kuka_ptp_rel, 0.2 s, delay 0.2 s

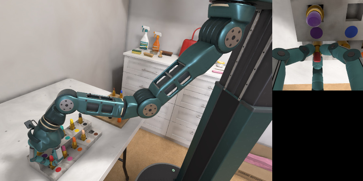R joints -10 35 68 12 -64 162, 623 117 58, 0 0 -100, -89 -45 0, 10, tips 0 -14 152, 11 7 152, -11 7 153. Torso joints 632. Base. Camera 422 490 551, -15 -88 -46, -99 11 12

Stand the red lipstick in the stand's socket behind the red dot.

PTP_REL {A1 -0.01, A2 0.07, A3 -0.43, A4 0.02, A5 0.34, A6 -0.07}
GRIP(8.7)
SET_thumb({thumb_x 0.0, thumb_y -12.2, thumb_z 5.8})
SET_index({index_x 14.1, index_y 9.0, index_z 8.5})
SET_middle({middle_x -14.5, middle_y 9.5, middle_z 8.5})
